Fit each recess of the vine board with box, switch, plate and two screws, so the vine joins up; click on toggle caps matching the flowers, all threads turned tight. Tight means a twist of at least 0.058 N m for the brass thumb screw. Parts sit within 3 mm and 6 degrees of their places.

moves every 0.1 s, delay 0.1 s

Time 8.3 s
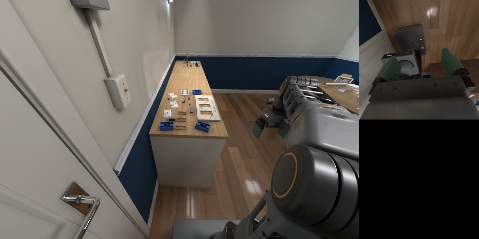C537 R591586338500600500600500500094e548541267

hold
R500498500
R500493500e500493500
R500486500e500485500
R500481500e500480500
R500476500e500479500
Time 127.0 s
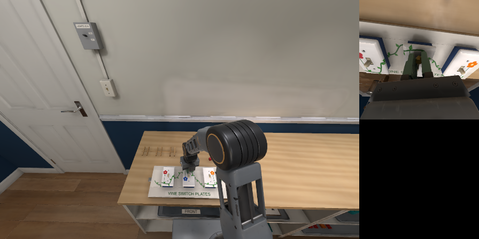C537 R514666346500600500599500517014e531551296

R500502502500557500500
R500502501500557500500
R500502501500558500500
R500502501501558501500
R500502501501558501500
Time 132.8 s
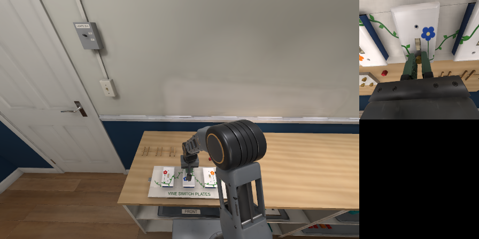C537 R514666347500600500400500493013e531551296

R500502500500555500500
R500502500500556500500
R500502500500557500500
R500502500500557500500
R499502500500557500500
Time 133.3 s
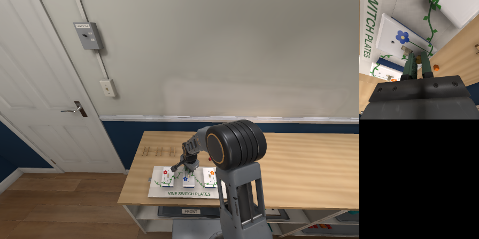C537 R514666347500600501439499579013e531551296

R499502501500556501500
R499502501500556501500
R500502501500557500500
R500502501500558500500
R500502501500558501500
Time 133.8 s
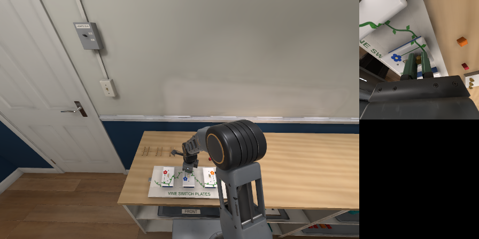C537 R514666346500600500541500591013e531551296

R500502502500557501500
R500502502500556500500
R500502502500557500500
R500502502500557500500
R500502502500558500500
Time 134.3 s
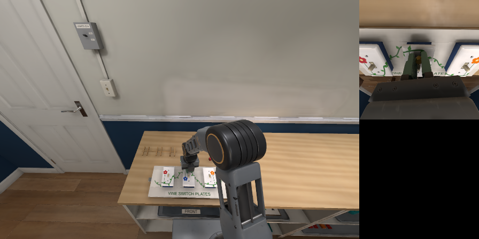C537 R514666346500600500600500507013e531551296

R500502502501558500500
R501502502501558501500
R501502502501557501500
R501502502500557500500
R501502502500557500500
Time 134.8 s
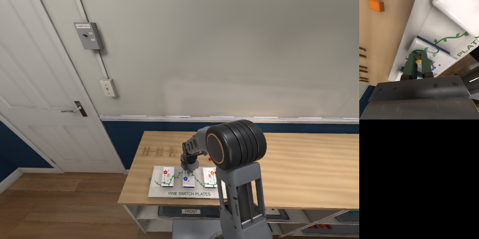C537 R514666347499600500552501415013e531551296

R501502501500557500500
R501502501500553500500
R501502501500532500500
R501502501500512500500
hold
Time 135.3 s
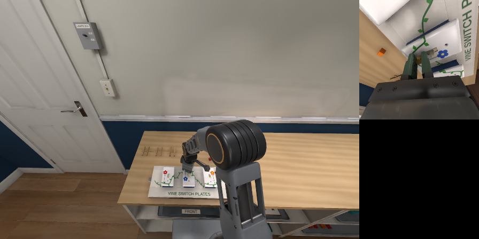C537 R514666347500600500463500407013e531551296

hold
R501502501501499500510
R500502501501499500506
hold
R501502501500500500500
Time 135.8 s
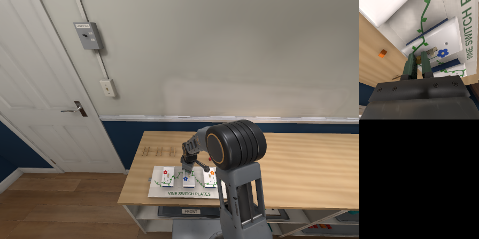C537 R514666347500600501462500408013e531551296

hold
hold
R500499499500499500500
R500492500500497500500
R500487500500491500500
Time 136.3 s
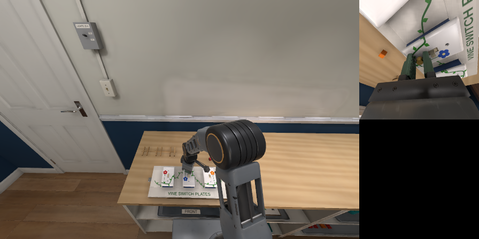C537 R514667347500600501462500408019e531551296

R500490500500474500500
R500497500500456500500
R500500500500447500500
R500500500500445500500
R500500500501443500500
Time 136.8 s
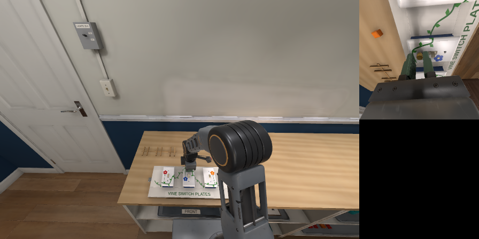C537 R514663347499600500520500402019e532550294

R500500500501443500500
R500500500500444499500
R500500500500444499500
R500500500500443500500
R500500500500444500500
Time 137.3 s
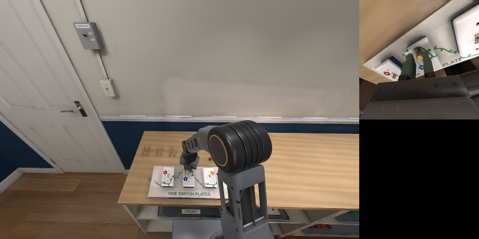C537 R514663347500600501596500472019e532550294

R500500500500444500500
R500500500500443500500
R500500500500443500500
R500500500500443500500
R500500500500443500500
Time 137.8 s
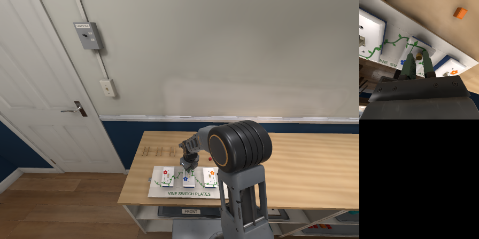C537 R514663347500600500570500571019e532550294

R500500500501443500500
R500500500501443500500
R500500500500443499500
R500500500500444499500
R500500500500444500500
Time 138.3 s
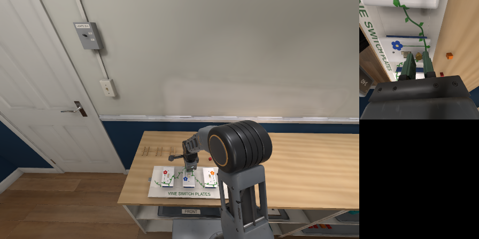C537 R514663347500600500469500595019e531550294

R500499500500443500500
R500499500500445500500
R500500500500447500500
R501502500500452500500
R501507500500470500500
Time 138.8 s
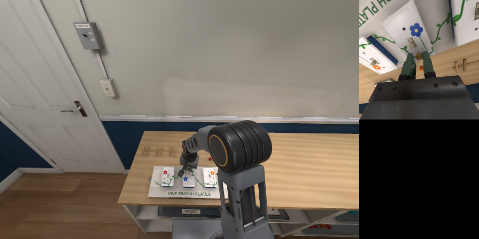C537 R514663347500600500402500520019e531550294

R500512500500487500500
R500509500
R500503500
R500500500
hold
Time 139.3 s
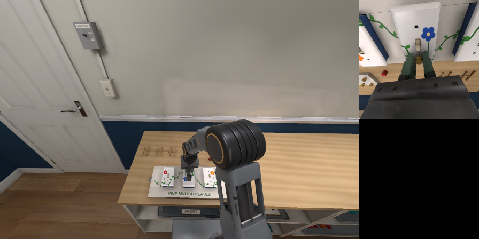C537 R514666347500600500400500491019e531551296

R500500500500500500481
hold
hold
hold
hold
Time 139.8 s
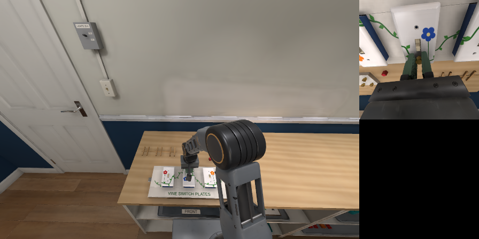C537 R514666347500600500400500491014e531551296

hold
R500500500500504500500
R500501500500524500500
R500501500500545500500
R500502500500555500500
R500502500500557500500
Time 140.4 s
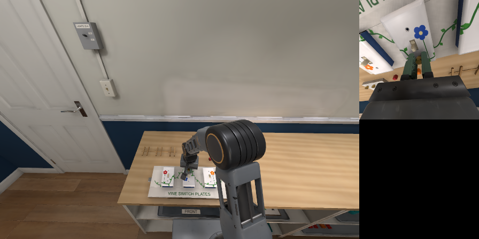C537 R514667347500600500404500526014e531551296

R500502501500557500500
R499502501500557500500
R499502501501557500500
R499502501501557500500
R499502501500557501500
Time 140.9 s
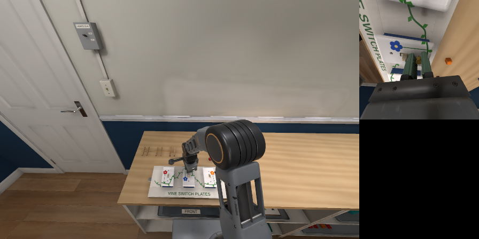C537 R514667347500600500478500598014e530551297

R500502501500556501500
R500502501500556500500
R500502501500557500500
R500502502501558500500
R500502502501557500500
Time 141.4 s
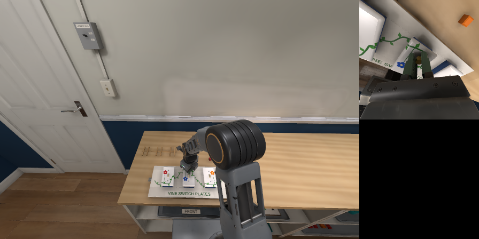C537 R514667346500600500576500565014e531551297

R500502502500557500500
R500502502500557500500
R500502502501557500500
R500502502501556500500
R500502502501557500500
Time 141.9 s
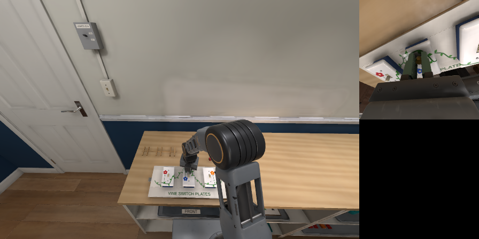C537 R514667346500600500593500463014e531551297

R501502502501557500500
R501502502501557500500
R501502502501557500500
R501502501501556500500
R501502501500553500500
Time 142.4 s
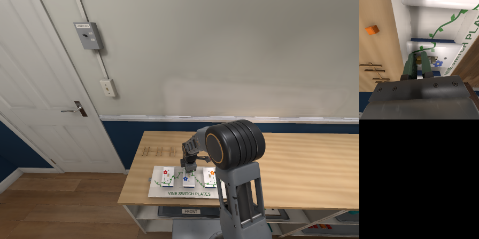C537 R514667347500600500511500401014e531551297

R501502501500533500500
hold
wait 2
R501502501501500500510
R501502501500500500506
R501502501500500500500
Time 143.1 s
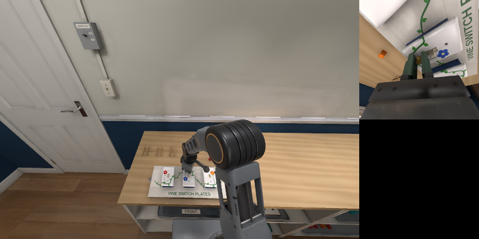C537 R514667347500600501461500408014e531551297

hold
hold
hold
R500495500500498500500
R500487500500496500500
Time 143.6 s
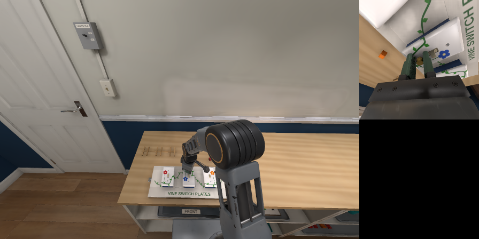C537 R514667347500600500461500408020e531552297

R500486500500485500500
R500493500500466500500
R499499500500452500500
R500500500500445500500
R500500500500443500500
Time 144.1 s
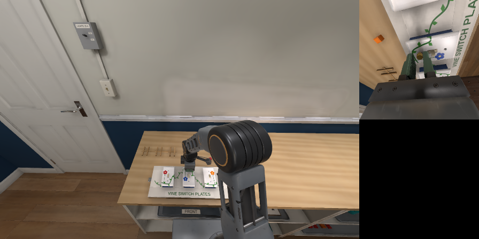C537 R514663347500600500507500400020e532550294

R500500500500444500500
R500500500500443500500
R500500500500442500500
R500500500500443500500
R500500500500443500500
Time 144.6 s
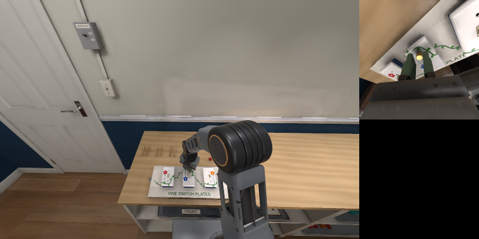C537 R514663347500600500592500460020e532550294

R500500500500443500500
R500500500500443500500
R500500500500443500500
R500500500500443500500
R500500501501443500500
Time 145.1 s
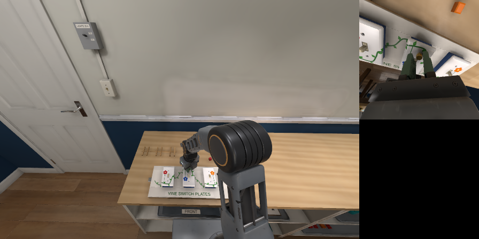C537 R514663347500600500578500563020e532550294

R500500501501443500500
R500500500500443499500
R500500500500443499500
R500500500500443500500
R500500500500443500500
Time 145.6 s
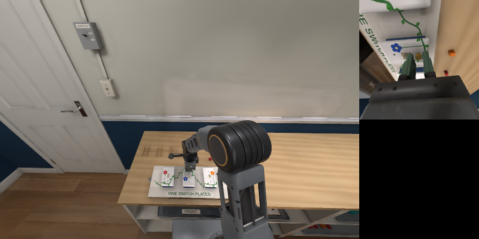C537 R514663347500600500480500598020e531550294

R500500500500443500500
R500500500500443500500
R500500500500445500500
R500500500500449500500
R500504500500461500500
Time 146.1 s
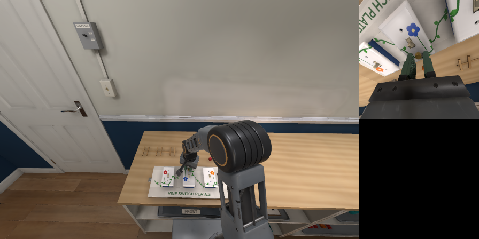C537 R514663347500600500404500529020e531550294

R501511500500479500500
R501512500500492500500
R500506499
hold
hold
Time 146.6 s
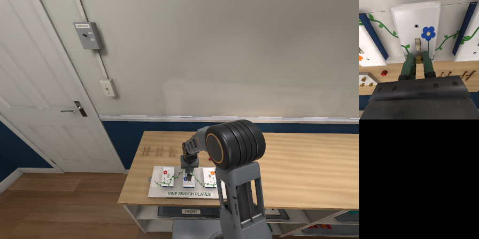C537 R514667347500600500400500491020e531551296

hold
R500500501500500500480
hold
R500500500
hold
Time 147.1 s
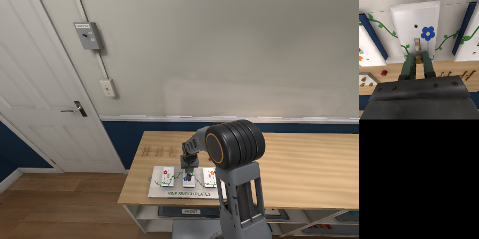C537 R514667347500600500400500491020e531552297

hold
hold
R500500500500513500500
R500501500500536500500
R500501500500552500500
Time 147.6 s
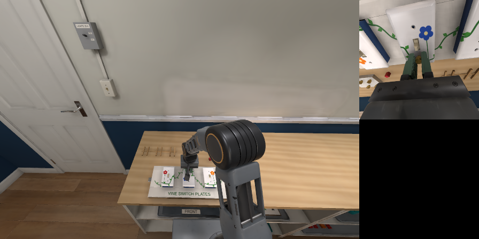C537 R514667347500600500400500507014e531552297

R500501500500556500500
R500502500500557500500
R499502500500557500500
R499502501500556500500
R499502501500557501500
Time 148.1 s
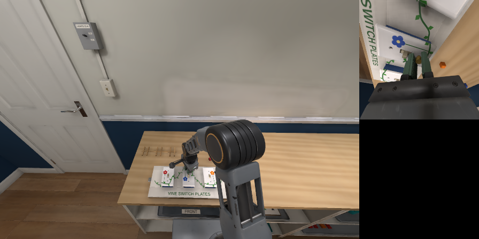C537 R514667347500600500458500591014e530552297

R499502501501557501500
R499502501500557500500
R498502502500557500500
R499502502501556500500
R499502502501556500500
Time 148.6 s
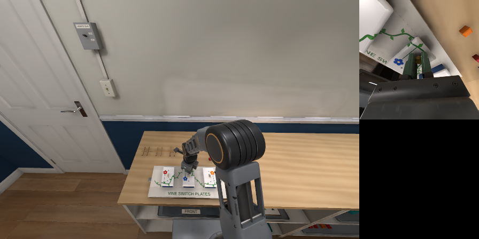C537 R514667346500600500560500580014e530552297

R499502503501558500500
R499502503501558501500
R499502503501557501500
R500502503500557500500
R500502502500556500500
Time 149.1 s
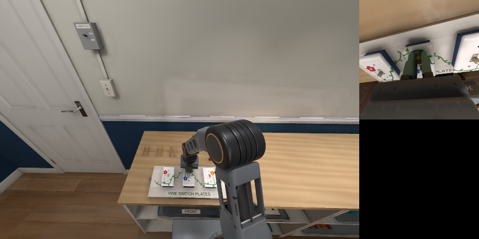C537 R514667346500600500599500484014e531551297

R500502502501557500500
R501502502501557500500
R501502502501557500500
R501502502501557500500
R500502502501556501500
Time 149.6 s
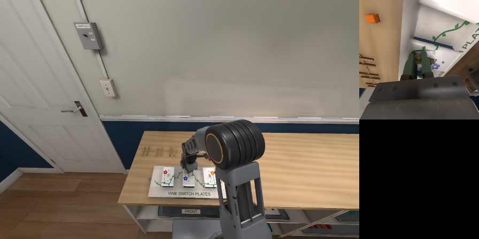C537 R514667347501600500533500405014e531552297

R500502502501558501500
R501502501500545500500
R501502501500521500500
R501502501500505500500
hold
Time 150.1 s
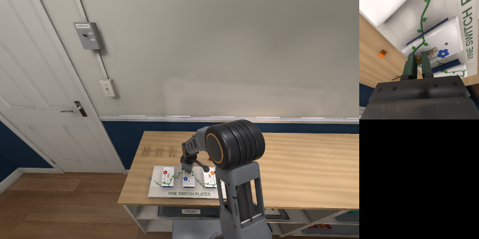C537 R514667347500600500461500408014e531552297

hold
R500502501500500500510
R500502501500500500506
hold
hold
hold
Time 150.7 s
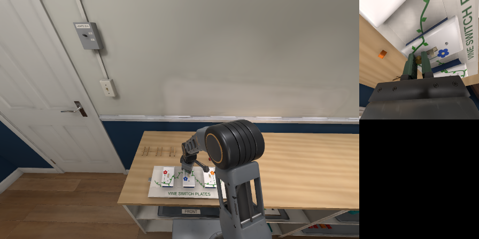C537 R514667347500600500460500408016e530552297

hold
R501495500500498500500
R501487500500497500500
R500486500501485500500
R499492500500466500500
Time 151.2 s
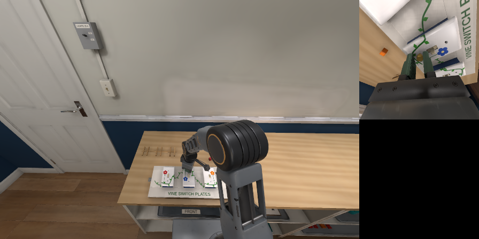C537 R514664347500600500466500406020e531551295

R500498500500452500500
R500500500500445500500
R500500500500443500500
R500500500500443500500
R500500500500443500500
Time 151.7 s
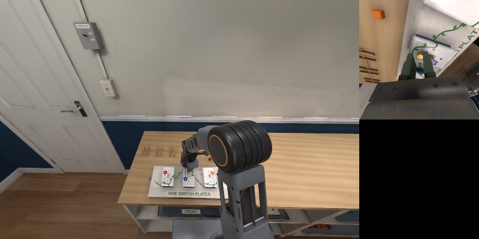C537 R514663347500600501557500418020e531550294

R500500500500443500500
R500500500500442500500
R500500500500443500500
R500500500500442500500
R500500500500443500500
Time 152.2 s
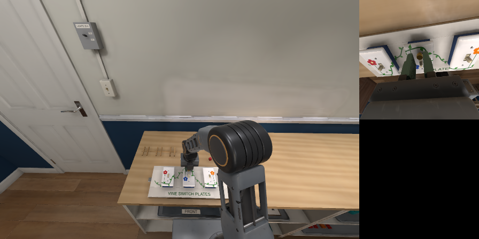C537 R514663347500600500599500513020e532550294

R500500500500443499500
R501500500500443499500
R500500500500443500500
R500500500500443500500
R500500500500443500500
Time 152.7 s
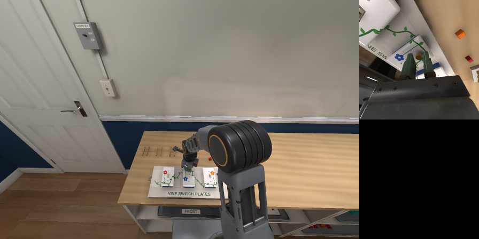C537 R514663347500600500534500594020e531550294

R500500500500442500500
R500500500500442500500
R500500500500442500500
R500500500500442500500
R500500500500443500500
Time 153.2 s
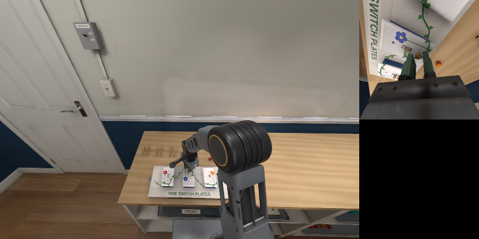C537 R514663347500600500432500573020e531550294

R500500500500446500500
R500500500500449500500
R501504500500461500500
R501511500500480500500
R500512500500493500500
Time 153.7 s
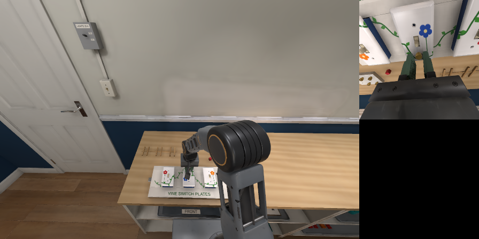C537 R514664347500600500400500494020e531550294

R500507500
hold
hold
hold
R500500500500500500480
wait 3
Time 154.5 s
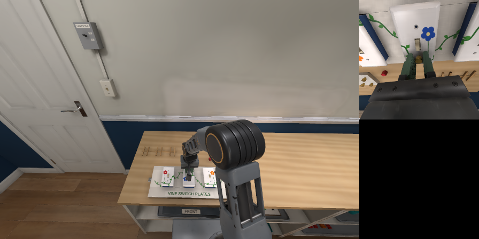C537 R514667347500600500400500491020e531552297

hold
hold
R500500500500513500500
R500501500500536500500
R500501500500552500500
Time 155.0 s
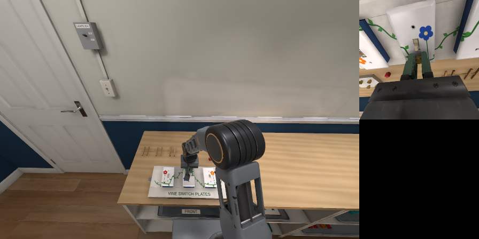C537 R514667347500600500400500507014e531552297

R500501500500556500500
R499501500500557500500
R499501500500556500500
R499502500500556500500
R499502501500557500500
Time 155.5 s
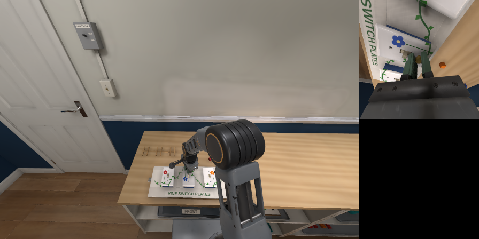C537 R514667347501600500458500591014e530552297

R499502501500557500500
R499502501501556500500
R499502502501557500500
R499502502500557500500
R499502503501556500500
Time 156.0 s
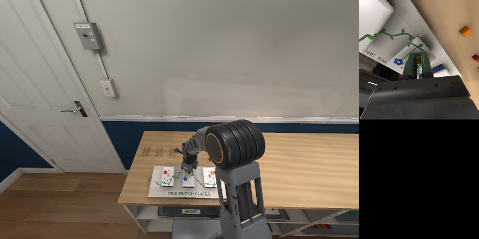C537 R514667346501600500560500580014e530552297

R499502503501557500500
R499502503501557500500
R499502503501556500500
R500502502501544500500
R500502502501521500500
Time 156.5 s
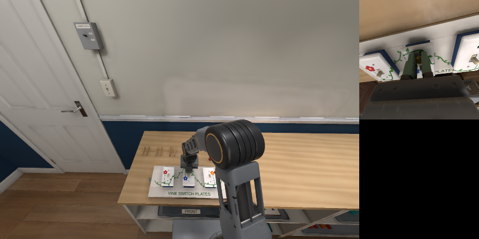C537 R514667347501600499599499488014e530552297

hold
hold
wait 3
R500502502501500501510
R500502502501500501506
hold
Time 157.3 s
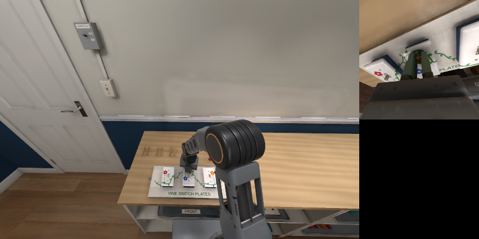C537 R514667346500600500597500477014e530552297

hold
R501495500
R501486500
R505481503500494500500
R514482509500485500500
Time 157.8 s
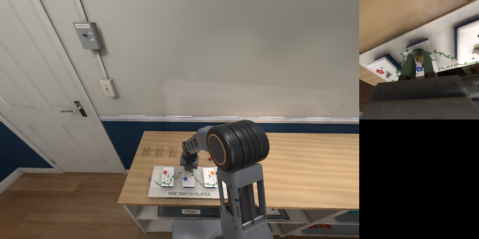C537 R514663347500600500598500478020e531551295

R526490516500475500500
R536499521500465500500
R542505524500459499500
R544507526500456499500
R545508526500456500500
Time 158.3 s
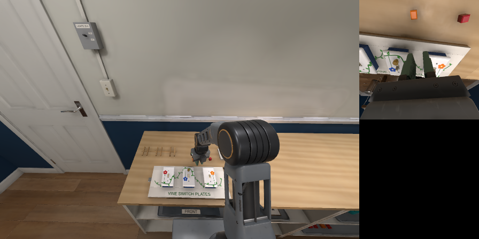C537 R532661357500600500593500537020e538551297

R545508526500456500500
R545508527501455499500
R544508527501455499500
R544508526500456500500
R545508526500456500500
